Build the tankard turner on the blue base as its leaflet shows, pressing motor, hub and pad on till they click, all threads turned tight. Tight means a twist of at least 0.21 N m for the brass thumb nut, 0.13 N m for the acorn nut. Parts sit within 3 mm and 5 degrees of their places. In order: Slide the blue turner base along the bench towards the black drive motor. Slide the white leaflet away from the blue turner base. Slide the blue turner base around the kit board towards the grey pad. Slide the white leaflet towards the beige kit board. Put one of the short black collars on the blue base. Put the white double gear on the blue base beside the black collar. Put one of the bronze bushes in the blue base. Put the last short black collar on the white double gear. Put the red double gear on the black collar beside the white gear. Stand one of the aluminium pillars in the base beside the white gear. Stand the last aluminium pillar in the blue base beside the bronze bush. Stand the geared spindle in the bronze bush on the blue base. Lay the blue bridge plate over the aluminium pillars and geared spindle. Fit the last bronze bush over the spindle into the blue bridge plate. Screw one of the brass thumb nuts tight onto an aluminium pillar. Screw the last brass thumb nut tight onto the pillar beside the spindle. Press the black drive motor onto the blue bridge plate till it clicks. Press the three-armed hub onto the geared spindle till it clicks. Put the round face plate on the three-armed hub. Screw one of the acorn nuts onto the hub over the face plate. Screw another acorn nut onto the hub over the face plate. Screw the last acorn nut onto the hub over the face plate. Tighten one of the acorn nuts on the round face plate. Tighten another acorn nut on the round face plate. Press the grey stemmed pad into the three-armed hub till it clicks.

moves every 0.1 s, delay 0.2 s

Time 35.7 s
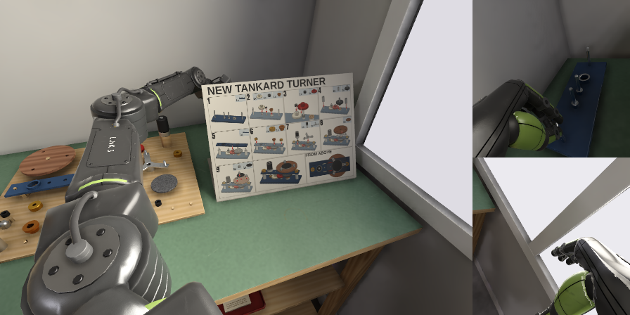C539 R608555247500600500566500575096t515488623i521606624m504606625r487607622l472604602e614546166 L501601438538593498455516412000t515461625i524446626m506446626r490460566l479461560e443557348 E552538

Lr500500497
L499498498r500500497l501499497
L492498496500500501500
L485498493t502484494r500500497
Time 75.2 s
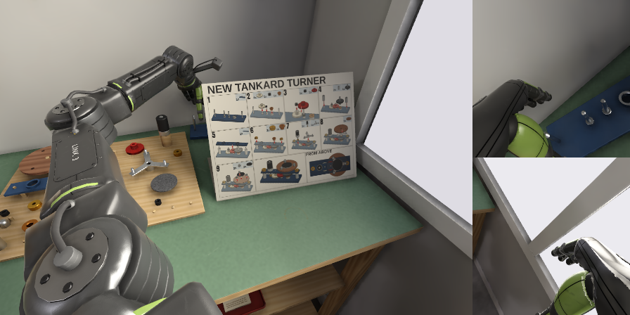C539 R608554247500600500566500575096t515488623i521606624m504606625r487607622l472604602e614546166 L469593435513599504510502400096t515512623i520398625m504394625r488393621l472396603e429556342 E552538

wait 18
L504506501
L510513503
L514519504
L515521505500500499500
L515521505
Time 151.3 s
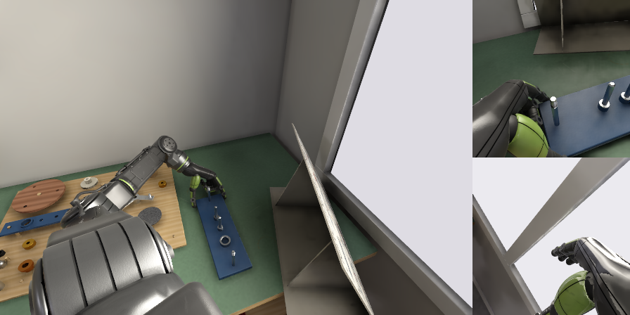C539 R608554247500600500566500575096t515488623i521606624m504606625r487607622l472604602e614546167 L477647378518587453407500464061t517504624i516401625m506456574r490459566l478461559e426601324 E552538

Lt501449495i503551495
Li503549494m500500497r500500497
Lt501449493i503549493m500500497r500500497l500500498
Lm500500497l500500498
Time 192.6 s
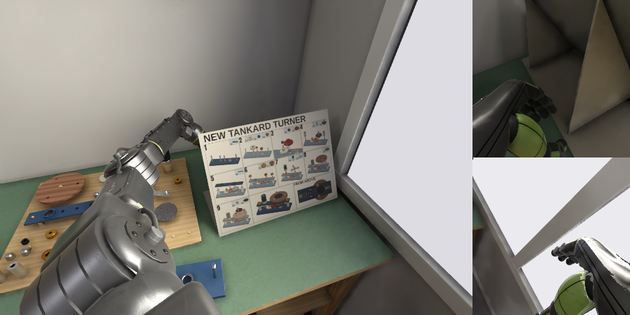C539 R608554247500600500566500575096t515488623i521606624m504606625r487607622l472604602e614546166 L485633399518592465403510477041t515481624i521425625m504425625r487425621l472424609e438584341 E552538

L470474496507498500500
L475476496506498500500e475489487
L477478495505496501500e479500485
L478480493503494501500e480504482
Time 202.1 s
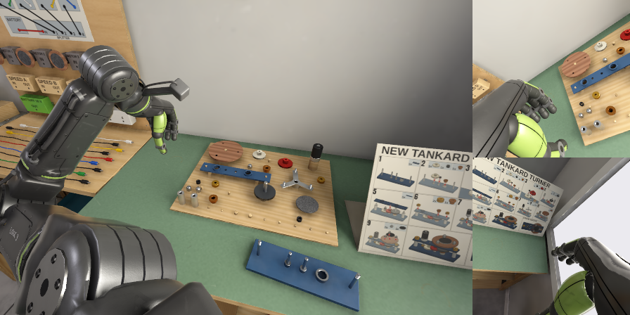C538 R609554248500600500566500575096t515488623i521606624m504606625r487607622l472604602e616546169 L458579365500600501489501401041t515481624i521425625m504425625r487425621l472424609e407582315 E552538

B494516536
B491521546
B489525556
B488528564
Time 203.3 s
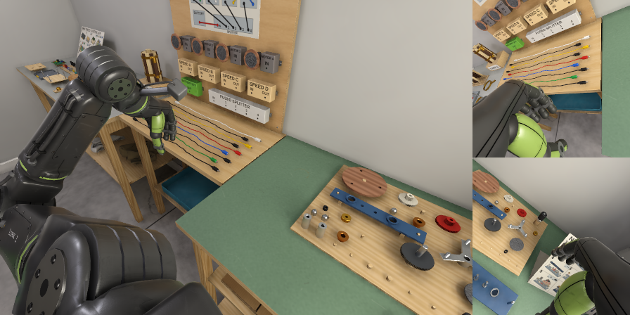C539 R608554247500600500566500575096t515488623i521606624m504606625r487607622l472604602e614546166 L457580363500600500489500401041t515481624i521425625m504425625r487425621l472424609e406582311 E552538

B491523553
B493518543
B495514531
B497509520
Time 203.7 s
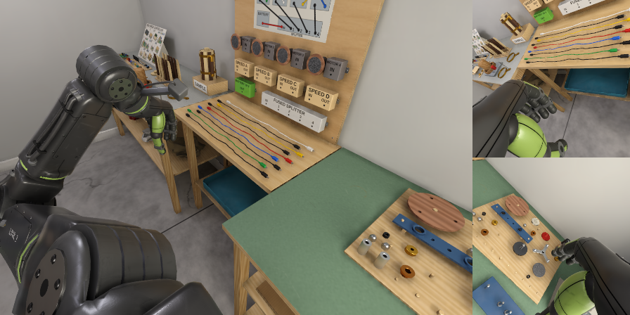C539 R608554247500600500566500575096t515488623i521606624m504606625r487607622l472604602e615546166 L457580363500600500489500401041t515481624i521425625m504425625r487425621l472424609e406582311 E552538

B499504509
B501502508
B504504516
B507508529
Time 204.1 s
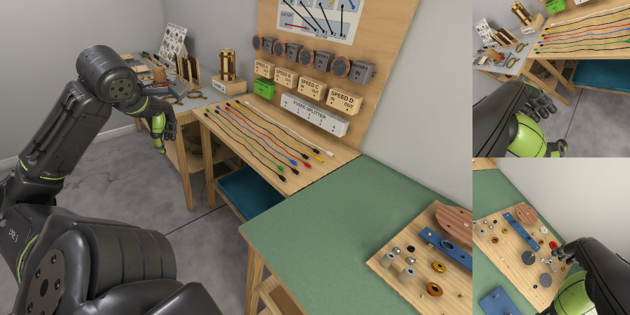C539 R608554247500600500566500575096t515488623i521606624m504606625r487607622l472604602e615546166 L457580363500600500489501401041t515481624i521425625m504425625r487425621l472424609e406582312 E552538

B510512540
B512516551
B514519560
B515521567
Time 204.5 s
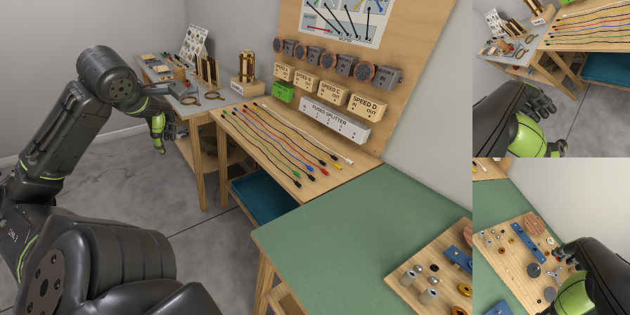C538 R608554247500600500566500575096t515488623i521606624m504606625r487607622l472604602e614546167 L457579364500600501489501401041t515481624i521425625m504425625r487425621l472424609e405582313 E552538

B516522573
B517523577
B517524577
B517524577
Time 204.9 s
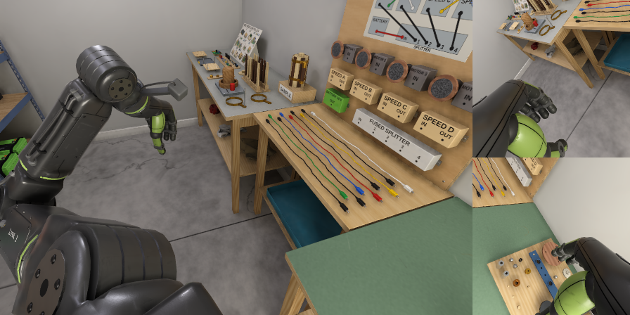C539 R608554247500600500566500575096t515488623i521606624m504606625r487607622l472604602e614546167 L457580364500600500489500401041t515481624i521425625m504425625r487425621l472424609e405582312 E552538

B516523574
B515521570
B514519564
B512516554
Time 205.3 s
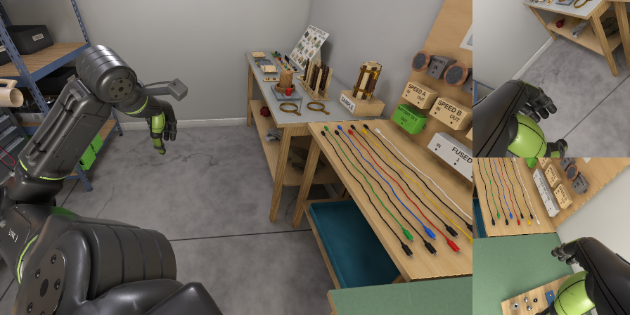C539 R608554247500600500566500575096t515488623i521606624m504606625r487607622l472604602e614546166 L457580364500600500489500401041t515481624i521425625m504425625r487425621l472424609e405582312 E552538

B511514545
B508510534
B505507522
B502503510
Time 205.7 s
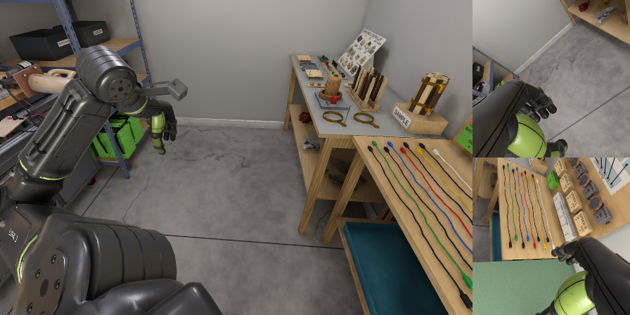C539 R608554247500600500566500575096t515488623i521606624m504606625r487607622l472604602e614546166 L457580363500600500489500401041t515481624i521425625m504425625r487425621l472424609e405582311 E552538

hold
hold
hold
hold
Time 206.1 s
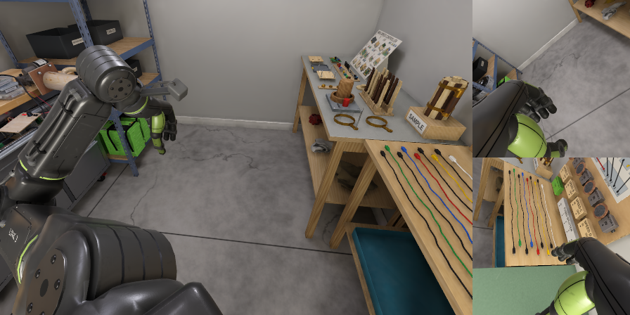C539 R608554247500600500566500575096t515488623i521606624m504606625r487607622l472604602e614546166 L457580363500600500489500401041t515481624i521425625m504425625r487425621l472424609e405582312 E552538

hold
E497500
E483500
E461501
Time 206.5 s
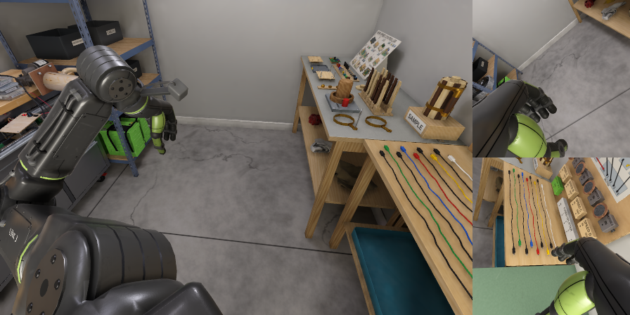C539 R608554248500600500566500575096t515488623i521606624m504606625r487607622l472604602e614546167 L457580364500600500489500401041t515481624i521425625m504425625r487425621l472424609e405582312 E552538

E435501
E408502
E382502
E360502
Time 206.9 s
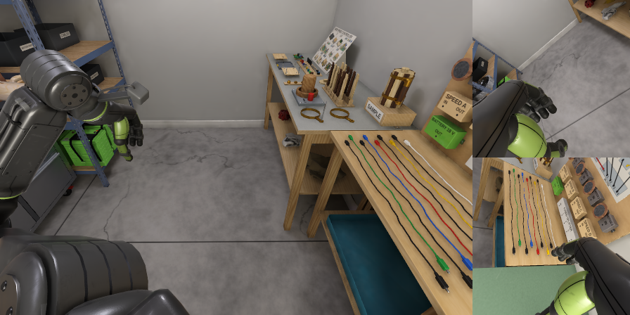C539 R601554272500600500547500588096t515488623i521606624m504606625r487607622l472604602e625546195 L427580350500600500512500401041t515481624i521425625m504425625r487425621l472424609e388582288 E539538

E345502
E333503
E328503
E328503
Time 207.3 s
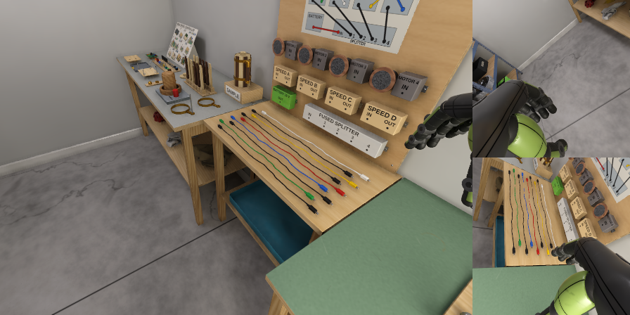C539 R554554323500600500484500599096t515488623i521606624m504606625r487607622l472604602e620545277 L369579281500600500569500428041t515481624i521425625m504425625r487425621l472424609e375582208 E502539

E333503
E344503
E360502
E381502
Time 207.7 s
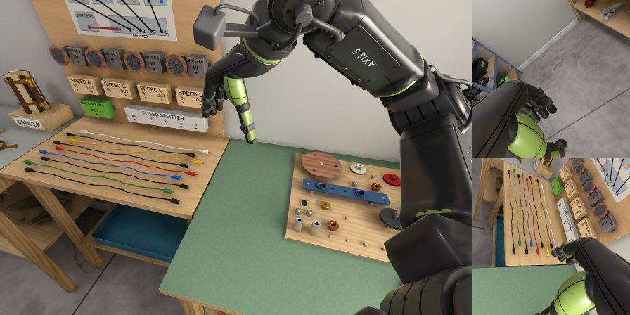C540 R477554335500600500422500563096t515488623i521606624m504606625r487607622l472604602e557545345 L367579179500600500600500493041t515481624i521425625m504425625r487425621l472424609e421582130 E460540

E406501
E434501
hold
hold
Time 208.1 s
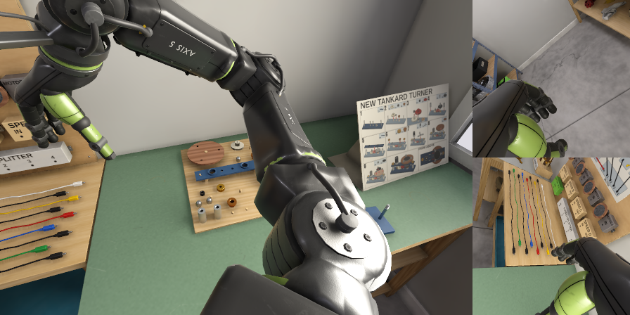C540 R433553314500600500402500522096t515488623i521606624m504606625r487607622l472604602e500545358 L403579126500600500593500538041t515481624i521425625m504425625r487425621l472424609e473582105 E433540

hold
hold
hold
hold
hold
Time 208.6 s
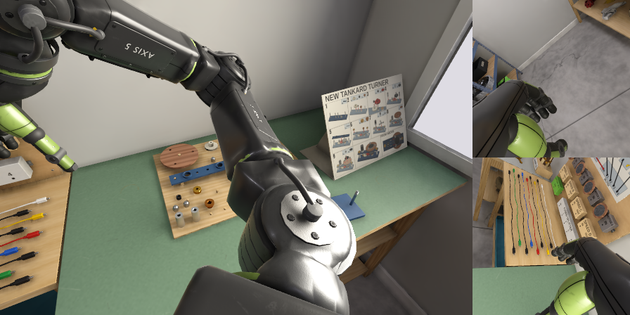C540 R428553310500600500401500516096t515488623i521606624m504606625r487607622l472604602e493545358 L409579120500600500590500543041t515481624i521425625m504425625r487425621l472424609e480582103 E430540

hold
Rr500498500
Ri501500500m501500500r500475500l501490505
Ri502500500m502500500r501445484l504460505
Rr502440459l507438484
Ri502500500r502460446l506447457
Rl503474455
Rl500497472
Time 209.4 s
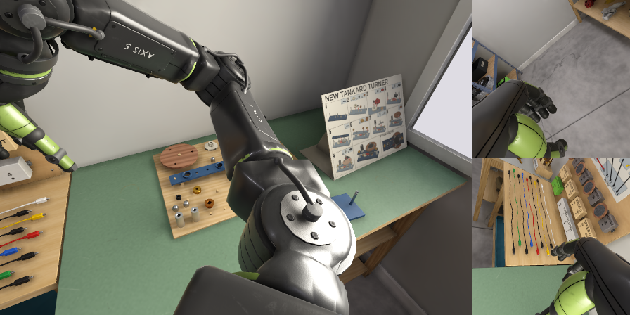C540 R428553310500600500401500516096t515488623i523606624m506606625r489546595l477551600e493545358 L409579120500600500590500543041t515481624i521425625m504425625r487425621l472424609e480582103 E430540

Rr501500495l500500493
Rl501500498
R501500500499500500500l501500498
R500501496497499500500
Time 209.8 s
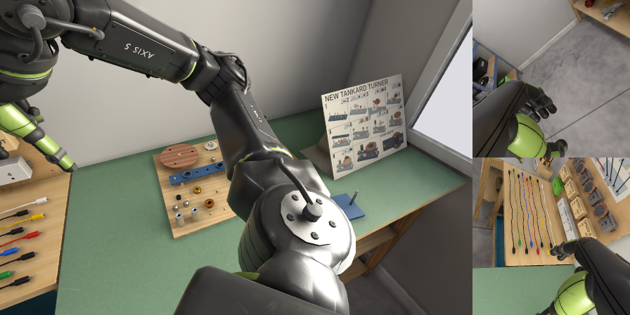C540 R428553310500600500401500516096t515488623i524605624m506606625r490540566l478538562e493545358 L409579120500600500590500543041t515481624i521425625m504425625r487425621l472424609e480582103 E430540

R500502492493499500500
R500504488490499499500
R499504483487498499500
R499504478483498498500
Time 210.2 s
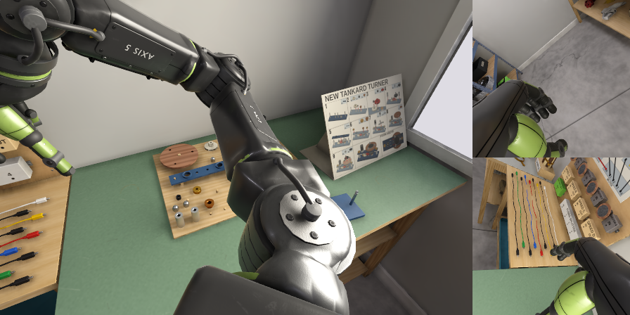C540 R428554307500600493401501515096t515488623i524605624m506606625r491540566l479539560e493547358 L409579120500600500590500543041t515481624i521425625m504425625r487425621l472424609e480582103 E430540

R500503474479498498500
R501501471475498497500e504510502
R503497469472499495500e504510502
R504492467469500494500e504512502
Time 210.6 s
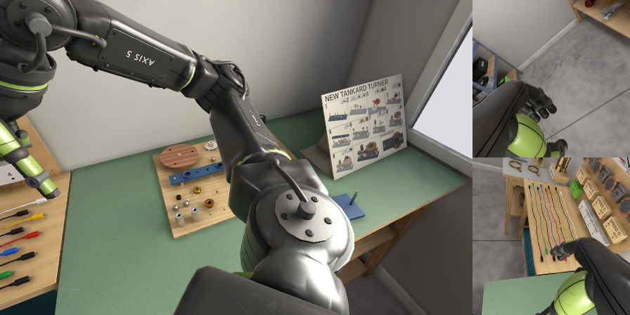C540 R427556295504594466401508511096t515488623i524605624m506606625r491540566l479539560e493551358 L409579120500600500590500543041t515481624i521425625m504425625r487425621l472424609e480582103 E430540

R504487466465501492500 L501499501
R504481469462502490500
R503473473458504487500
R501466479455505484500
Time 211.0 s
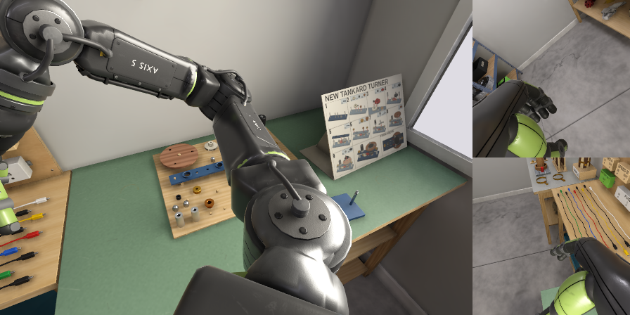C540 R429551279513567427403523503096t515488623i524605624m506606625r491540566l479539560e494557359 L409579120500600500590500543041t515481624i521425625m504425625r487425621l472424609e480582103 E430540

R498461488453506481500e508517501
R493457499451507479500e510516501
R487455512449508476500
R481458526447508473500
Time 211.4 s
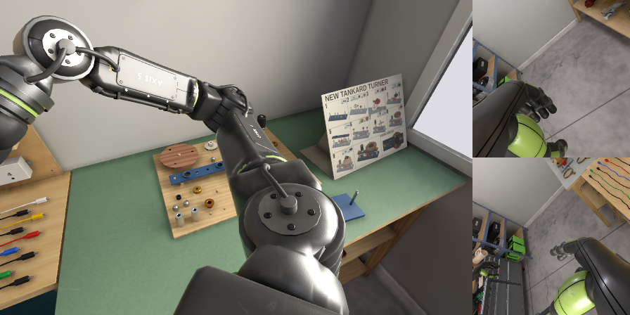C540 R429533270515503401412545488096t515488623i524605624m506606625r491540566l479539560e497564359 L409579120500600500590500543041t515481624i521425625m504425625r487425621l472424609e480582103 E430540

R475464540445508470500
R470473553443508468500
R467484564442507466500
R471495568441505467500
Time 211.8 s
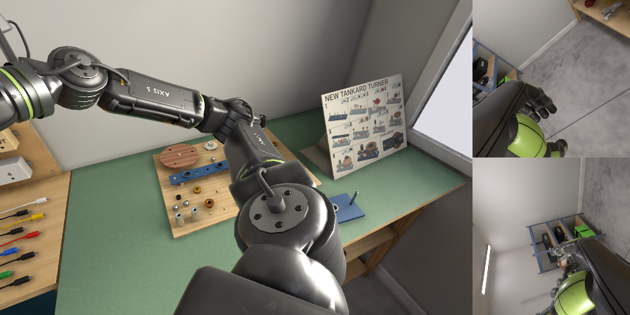C540 R418514284489430430431557455096t515488623i524605624m506606625r491540566l479539560e501572359 L409579120500600500590500543041t515481624i521425625m504425625r487425621l472424609e480582103 E430540

R482501563442501470500
R494503553445496475500
R503504542449492479500
R508507535452489481500
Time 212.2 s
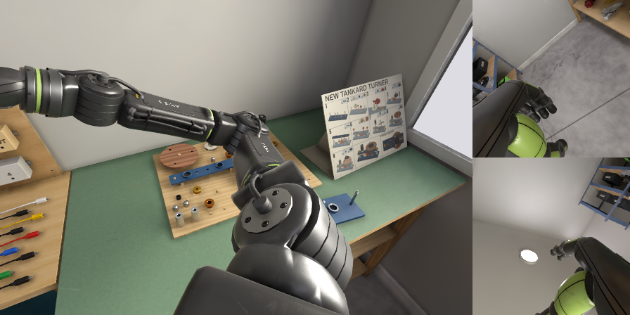C541 R406511314446416502452529417096t515488623i524605624m506606625r491540566l479539560e507580358 L409579120500600500590500543041t515481624i521425625m504425625r487425621l472424609e480582103 E430540

R511512529454488483500e513521493
R511519526455489482500e512524491
R508529529456492479500e513521491
R503543540458498475500e516515493
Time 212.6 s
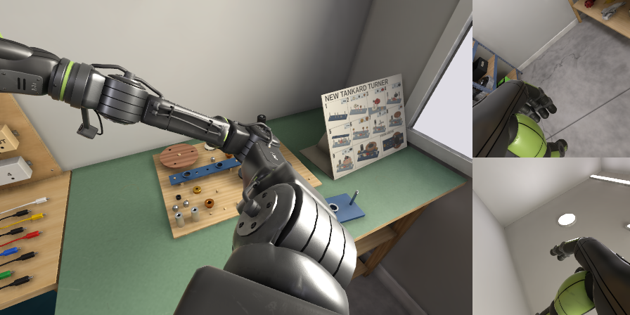C540 R408517330421453540468475408096t515488623i524605624m506606625r491540566l479539560e513588355 L409579120500600500590500543041t515481624i521425625m504425625r487425621l472424609e480582103 E430540

R500559552463505471500e516512494
R501569558469510468500e514509495
R507572556474511467500e512505496
R514570548478510468500e511501498
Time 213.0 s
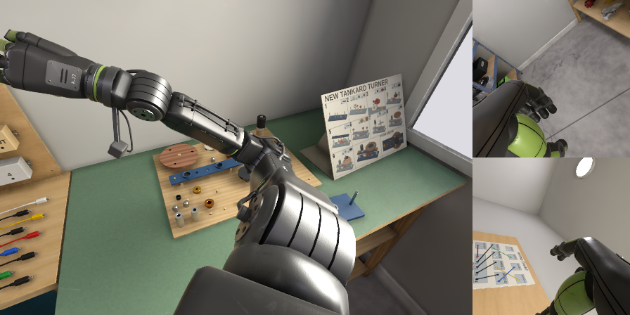C540 R409541350415515551450443434096t515488623i524605624m506606625r491540566l479539560e520592353 L409579120500600500590500543041t515481624i521425625m504425625r487425621l472424609e480582103 E430540

R522568539479508469500e511501498
R528562530480507471500e510501498
R532554522481505474500e509499499
R533547515482504476500e509497500
